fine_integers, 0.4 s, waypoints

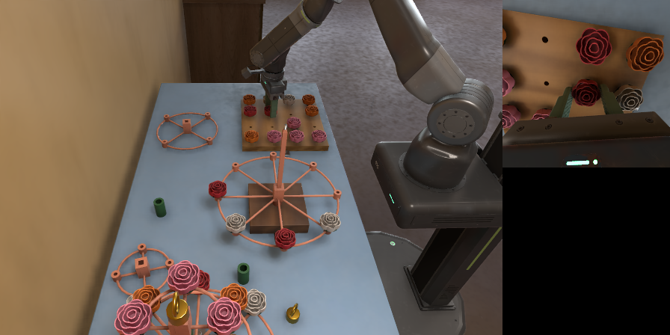R 451 -365 42, 0 0 -100, 22 -98 0, 46. Base. Camera 571 662 727, -4 -73 -68, -100 4 2
45055,-36479,4183,-31203,-3504,17,4582,0,0,0

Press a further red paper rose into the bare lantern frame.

45052,-36472,4130,-31203,-3500,13,4028,-5,-19,0
